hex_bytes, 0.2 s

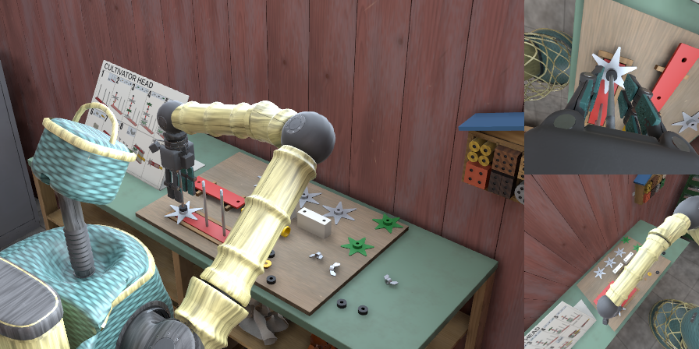R -258 1095 1637, 0 100 -1, 66 1 75, 36. Camera 1194, -2 54 84, 100 3 0

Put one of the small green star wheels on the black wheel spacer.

7FE8065F9800800800ADC
